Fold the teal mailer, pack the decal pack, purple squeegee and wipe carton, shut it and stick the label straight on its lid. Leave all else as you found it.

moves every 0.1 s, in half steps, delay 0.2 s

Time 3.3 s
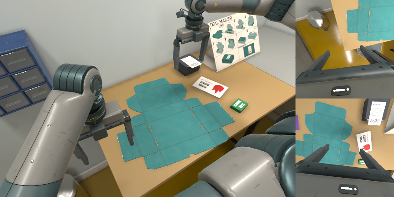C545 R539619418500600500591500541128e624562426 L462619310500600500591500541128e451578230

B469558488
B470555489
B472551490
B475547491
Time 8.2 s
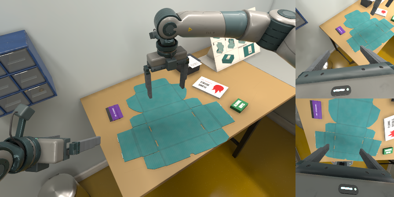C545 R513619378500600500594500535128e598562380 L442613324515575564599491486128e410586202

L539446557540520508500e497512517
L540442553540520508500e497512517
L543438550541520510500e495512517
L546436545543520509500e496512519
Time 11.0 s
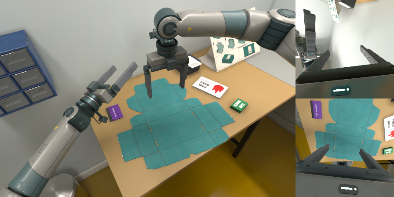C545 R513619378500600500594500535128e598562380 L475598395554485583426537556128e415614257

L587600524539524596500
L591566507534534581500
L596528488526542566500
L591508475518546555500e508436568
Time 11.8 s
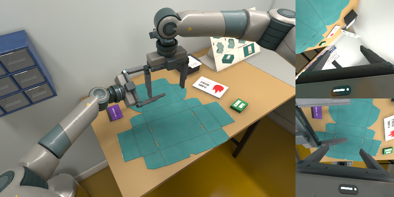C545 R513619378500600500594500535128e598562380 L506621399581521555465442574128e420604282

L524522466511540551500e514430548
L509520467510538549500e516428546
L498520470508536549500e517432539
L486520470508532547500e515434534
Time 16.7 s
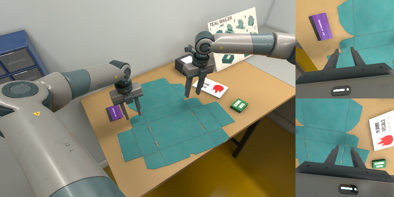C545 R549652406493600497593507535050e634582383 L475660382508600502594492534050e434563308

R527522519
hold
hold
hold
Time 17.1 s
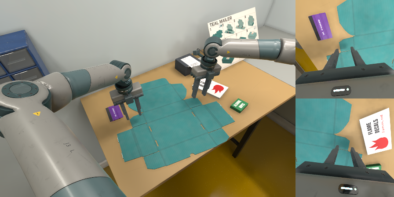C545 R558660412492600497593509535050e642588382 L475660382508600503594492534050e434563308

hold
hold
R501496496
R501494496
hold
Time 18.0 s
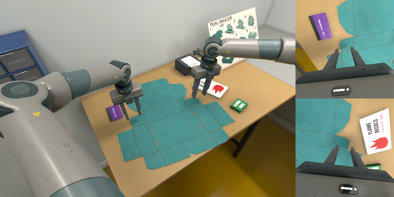C545 R558660412492600497593508535050e642587382 L475660382508600503594492534050e434563308

R498576498 L500574500
R500552500 L498550500
R502524498 L500522498
hold
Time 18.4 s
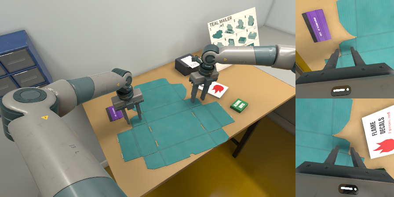C545 R557670412492600497593509535050e641592381 L475670382508600502594492534050e435569310

hold
L502500498
hold
hold
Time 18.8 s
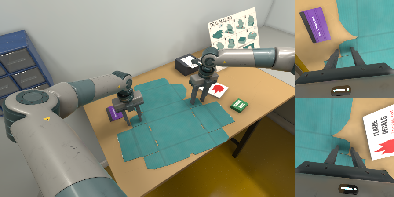C545 R557672412492600497593508535050e641594381 L475672382508600503594492534050e435570310

hold
R495500497 L504500499
R493500495 L507502503
R489502496500500502500 L511502504
R489502496 L511504506
L511504504
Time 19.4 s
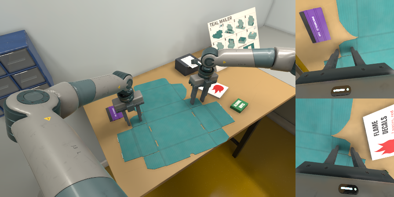C545 R557672412492600497593508535050e640594381 L475672382507600503594492535050e435571310

L509500502e508498507
R495490497 L506490501
R493476495 L508476500
R489460494 L511460502503500495500
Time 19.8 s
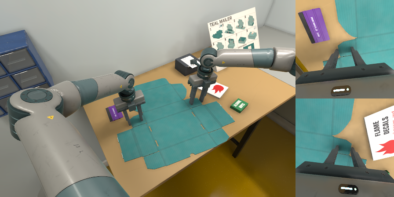C545 R556672412492600497594508534050e639594381 L476672383507600502593493535050e437570311

R486452491499500504500 L517452503
R477448487497500507500 L524448505505502493500
R470448484496500511500 L532448507504502491500
R457450480495500513500e488484502 L544450513503502487500
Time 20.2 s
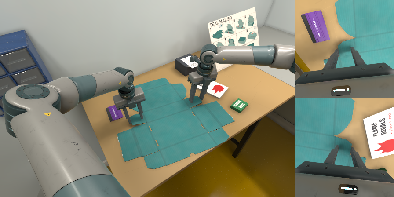C545 R555667412492600497594508534051e639591382 L477667383508600503593492535051e436567311

R446456477495500515496e480488504 L555456517505500485496
R430468470493500516500 L572466523506500482500
R417484466494498518495 L586484529508500480496
R411506464492498520500 L593508531508500478500
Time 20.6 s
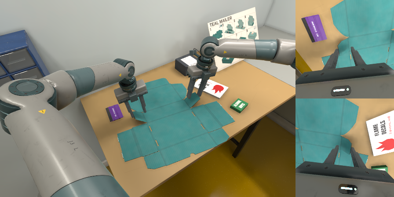C545 R550658410487599496593514534049e638587382 L482658385512599505593487534048e436563311

R413532465490498521500 L588532528506500478500
R433554473492500518500 L568556522505500483500
R455572481495500513500 L544574513503500487500e514556517
R478576490 L522578508e511552514
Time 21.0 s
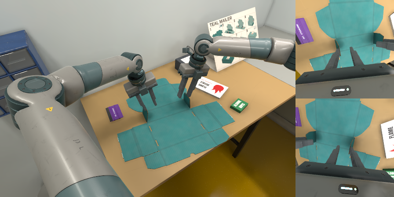C545 R535653404477597492591524534043e631588383 L497653391522597509591476533043e440565315

R490556492501500504500 L513556501503500497500e511534512
R500540490 L505538493
hold
R502504498500500500497 L499504496500500500497
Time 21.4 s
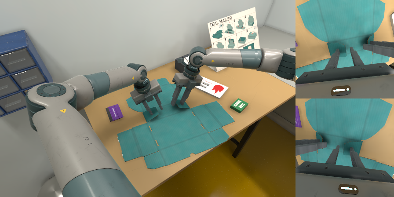C545 R529666403472595490590530533044e629596382 L503667393527596510590471533044e442573317

L500502498
R500500498
hold
hold
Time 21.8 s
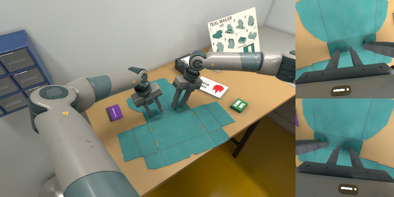C545 R529669402472595490590530533041e629598381 L503669393527596510590471533041e443574317

R502494500 L500494498
R513460503501500496500 L488460492499500504500
R528424508504500491500 L473424487498500509500
R541404512506500489500 L461404482496500511500
R549412508504500489500 L458410476496500511500
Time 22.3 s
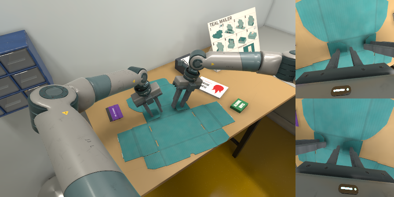C545 R530667402473596490590529533041e629597382 L502667392527596510590472533041e442573317

R551436499502500491500 L462436467496500509500
R550462485502500491503 L470462457495500507503
R562484462502500491500 L479486431495500507500e473474469
R573496441502500491505 L482498406497500507506e465474458
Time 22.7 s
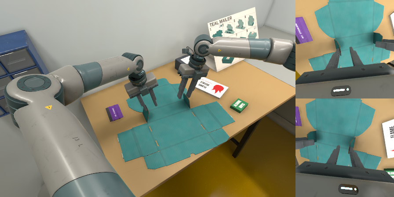C545 R539651404479598493592522534041e635586383 L494651388520598508592479534041e438561312

R586504424503500493500 L484502387498500509500
R591508417503500493500 L484506379497500507500
R590516413502500491500 L488512378495502507500
R584526415500500492503 L491526379495500507503
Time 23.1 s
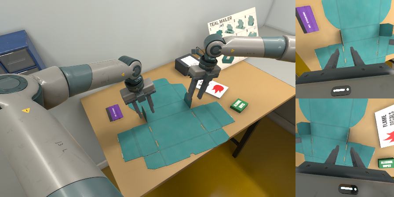C545 R550650396483598495592517534047e645585382 L491651374516599507592483534047e432557305

R574540415500500492500e557514482 L498540386495500507500e475506467
R564554415501500494500e547520482 L506556392e480514476
R555568415501500494500 L516566401497500505500e490526492
R546572419 L519572408497500505500
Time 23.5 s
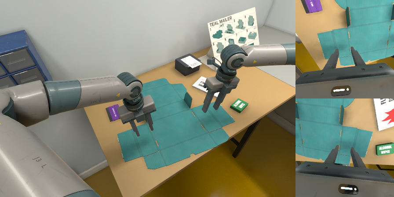C545 R565655381488599497593513534050e658587378 L489655353511599505593488534050e425556295

R533560436499500496500 L516560429
R522544459 L510546453
R510534479 L506534478
R502530489 L504530491
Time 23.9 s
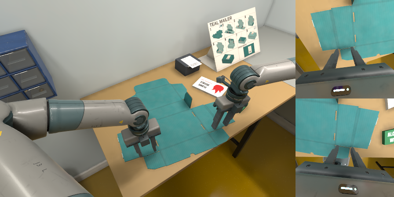C545 R574668366491600497594509534050e665593374 L492668336508600504593491534050e423562293

R494522493 L508520498
R488508492 L513508501
R488504492 L513504503
R489502494 L513502503
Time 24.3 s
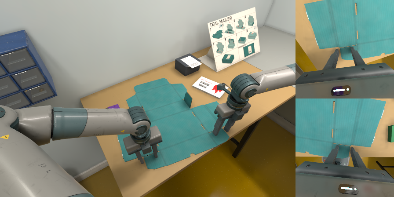C545 R575672364492600497594509534051e664596374 L493672334508600503593491535051e423565294

R491490496 L511492502
R491476496 L509478502
R489462494 L511462502
R486452491499500506500 L515452503503500495500e501470494
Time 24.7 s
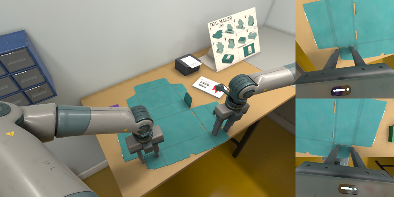C545 R574672363493600497594508534051e662596375 L494672334507600503594493534051e424565296

R477450488498498509500 L524448505503500493500
R470448486496498511500 L531448510504500489500
R457450482495500513500 L544450515505500487500
R444456479495500515496 L555456519507500484495
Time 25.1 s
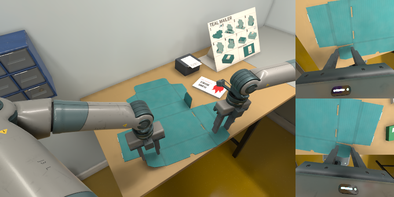C545 R572664363491600497594510534052e662592376 L496664335508600503593491535052e424559295

R429466472494500518500e464496512 L571466526506502482500
R415482467492498520495 L586482531508502480495
R409506464490498522500 L593508533508502478500
R413532467490500522500 L589532532507500476500e522546538
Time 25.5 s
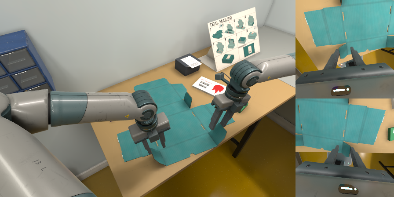C545 R565656360486599495593515534049e658589378 L503656338513599506593485534048e425556296

R431556474492500520500 L569556524506500480500
R455572483495500513500 L542574516505500485500
R473576489 L522576510504500491500
R488556492501500504500 L513556501503500497500
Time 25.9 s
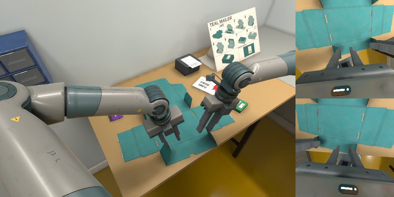C545 R549659354475596490590527533044e649597379 L519659343525596509590473533044e431563304

R500540492 L507538492
hold
R502504500500500500497 L500506498500500500497
hold
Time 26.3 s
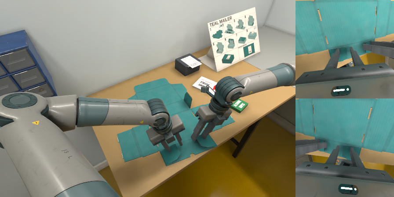C545 R547668354472596490590529533044e648602378 L521668344527596510590471533044e431569306

hold
hold
hold
R502494500 L500494498500500500500
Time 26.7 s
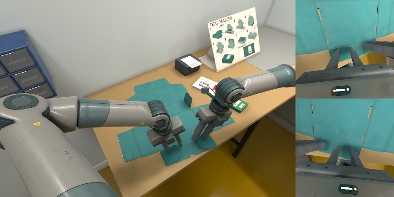C545 R547669354473596490590529533041e648602378 L521669344527596510590471533041e431570306

R513462503502500498500 L487462495499500504500
R524428507503500493500e506444511 L476430491497500507500e495438485
R522432506 L478432490499500506500
R513462501503500495500
hold
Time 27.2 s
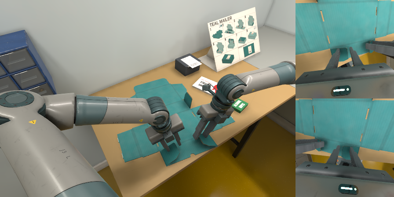C545 R549663355474596490590528533041e649598378 L518664344525596509590473533041e431565305

hold
hold
L502498498
hold
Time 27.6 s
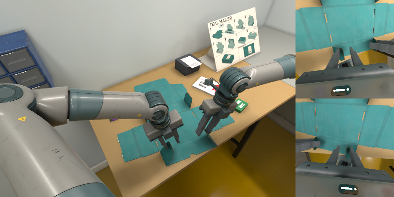C545 R550659355476597492591525533041e649594379 L517659343524597509591475533041e430561303

R513480501502500498500 L490480492498500502500
R533446509503500493500 L468446486498500509500
R539434510502508491497 L463434489494492509494
R526452499498524490500 L476454501489478506500
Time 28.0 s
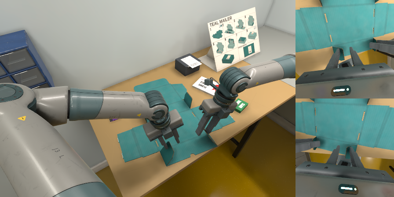C545 R551658355477597492591525533041e649594379 L517658343523597509591475533041e430560303

R508482488496538493500 L495484515484466501494
R495498485494544493500 L505502525484460499500
R493502485495544495495 L508506529483460497495e522502528
R494500483493546495500 L508506527485460497500
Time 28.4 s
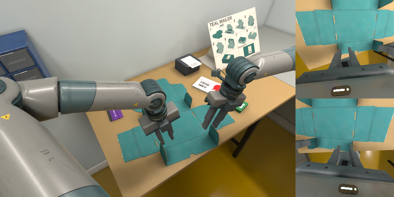C545 R556650356481598494595520522038e651588380 L512650343519598506588481544029e430554301

R496500480493546495500 L507504525485460497495
R494500481495546495500 L509502525485458499500
R494500483495544495496e478502505 L507502525484458499496
R494500483495544495500e477496505 L507504525484458499500
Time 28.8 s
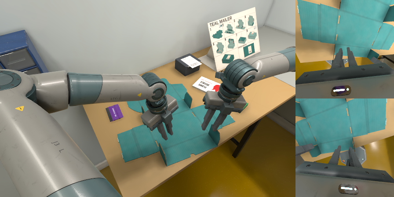C545 R554650353483598495598517490033e646589381 L513651349520598499571486569019e434554306

R494500483495546495500e477498505 L507508523485460499497
R494500481495546495500e474504503 L508510519485460499500
R494500481493546495496 L507512515485458497500
R494500481493544495500 L505512513485458497500
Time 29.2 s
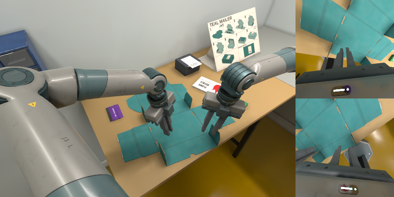C545 R553650350485599497593513466029e643588381 L514652353521598495553493584012e437555309

R494500483494544493500 L505514515485458497497
R494500483494546493500 L505514515485460499500e514510516
R494502481495546495494 L507514515485460499500
R495508478495546495500 L507512515485460499500
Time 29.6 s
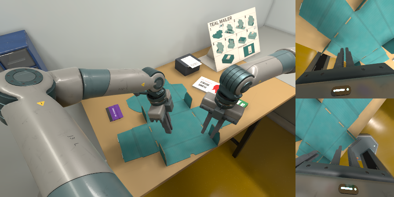C545 R552651347488599497578508438025e637590382 L516655356524597491527502596008e439558312

R494524473496544493492 L507512515485458497500
R490546463498544490500 L507514515485458497500
R487572456501544487489 L505514515483458497492
R485592450503544485500 L506516517484460499500
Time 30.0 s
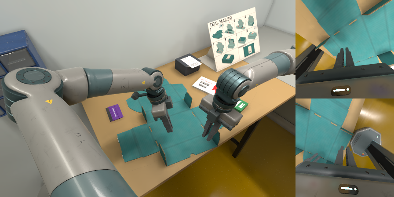C545 R551652344490599497560504420011e634592382 L517657359527596489505511599008e440559314

R488584455503534485500 L507530513485460499500
R494550471502520491500 L506554509487462499500e511536514
L503564503489470498500e511540514
L502556502494482499500e508538510
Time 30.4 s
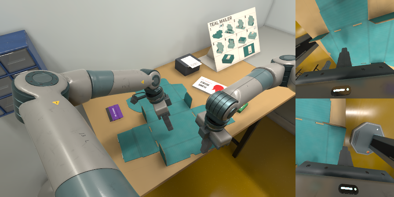C545 R549667336498600499537500407000e622603380 L518661362532594486480521596000e442563316

L502542500e506530507
L502532498
L501524496
L501524496
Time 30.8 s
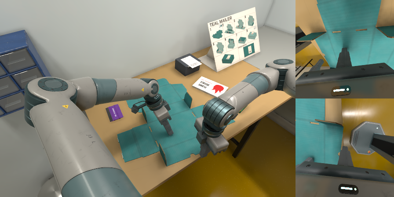C545 R548669335500600500534500406000e620605380 L518671363534593486467526591000e443568317

hold
hold
hold
hold
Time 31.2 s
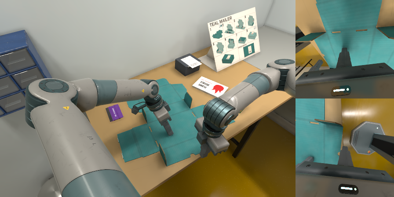C545 R548669335500600500534500406000e620605380 L518671363534593486466526591000e443569318

hold
hold
R501500504
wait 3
R500508502
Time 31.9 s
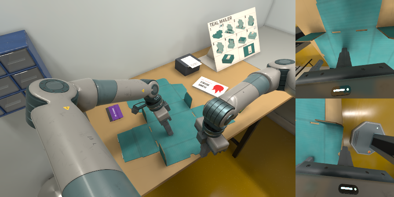C545 R548669335500600500534500406000e620605380 L518671363534593486466526591000e444569318

R500514502
R501520504
R499518506
R496514511
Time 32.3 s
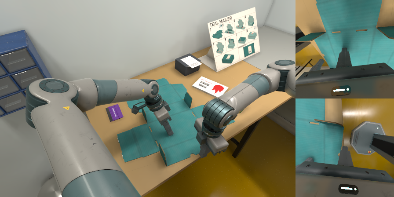C545 R548671335500600500534500406000e621606379 L518671363534593486466526591000e444569318

R495508515
R497502513
R496500511
R497486513
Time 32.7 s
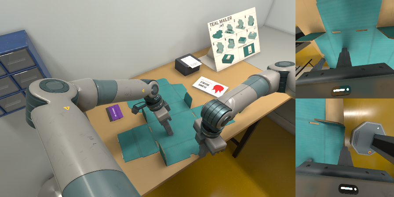C545 R548673336500600499535499406000e621607379 L518671363534593486466525591000e444569318

R495470515 L501524496
R492454520e496460511
R489446525 L503524493
R485440534
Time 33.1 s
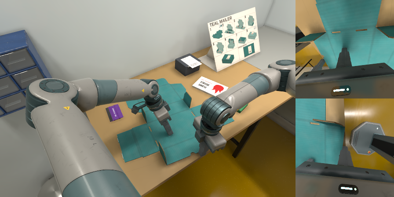C545 R548670338501600499535499406000e621606379 L518671363534593487466525591000e444569318

R484440538
R483436536508500509500
R488440529511500514540
R493468516514500517540
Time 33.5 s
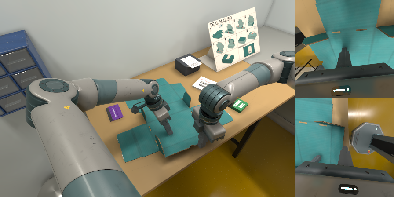C545 R546660342501600499535499406000e621598381 L518671364534593487466525591000e444569318

R497500507512500516540
R500516502508500510530
R500510502
hold
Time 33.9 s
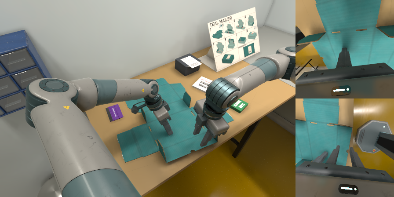C545 R545656345491599506534509406057e624594382 L518671364534593487466525591000e443569318

hold
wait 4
R502502500
hold
hold
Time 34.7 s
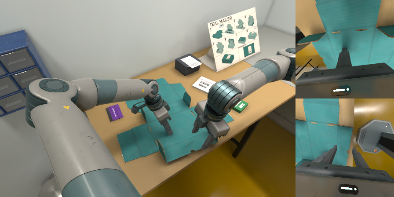C545 R545657345490599508534511407064e625596382 L518671364534593487466525591000e444569318

hold
R500536502502496508500
R500570502505494513500
R501580504505494513500
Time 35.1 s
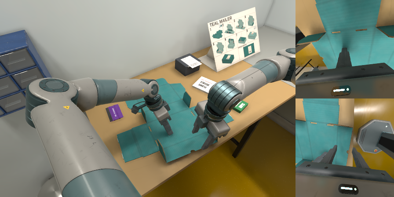C545 R545657345490599508534511407064e625596382 L518671364534593487466525591000e444569318

R500560508502498508497
R497530513
R493506516499500504483
R494478518495498513500
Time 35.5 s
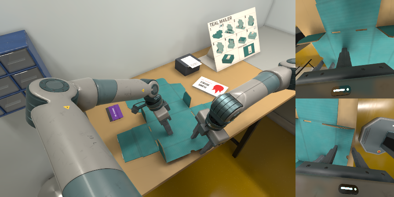C545 R545670347483598509536514408061e631606379 L518671364534593487466525591000e443569318

R491456524490498522477
R487448533479498527500
R485452544470498525487
R484464548472500520500e562482493
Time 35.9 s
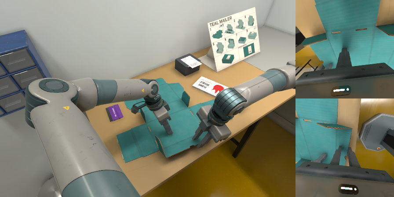C545 R544665348475597504536513408023e637604379 L517671364534593488466524591000e444569318

R485478546476500513492
R489486533486502509494
R495494515 L504520489
R499496506498502500495 L504502489498500498500
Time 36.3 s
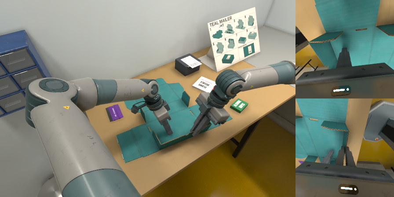C545 R541660356464593487537501407007e648601378 L517671364534593487466525591000e443569318

R501500504500500500493 L504484491498498500500
R500510500 L502476498502498502500
R502522500 L494472509508498507510
R502524498 L486476530516500517500
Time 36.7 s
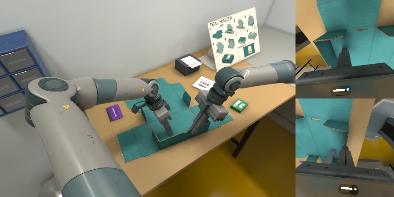C545 R540660358463592485537500407003e649601378 L518670363534593487465525590000e443568317

L477482548524500526511
R502524498 L472488561529500533500
L467486566529500533540e551440526
L455484577519502531540e553454528
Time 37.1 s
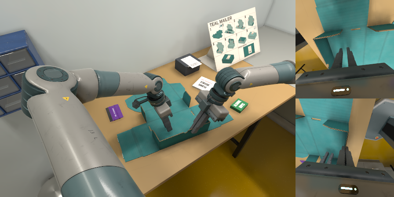C545 R540660358463592486537501407002e649602377 L514666370521598500463508592017e447558319

L443484588508502527540
L435488589494502522540
L439492576487500515539
L446496546488500509500
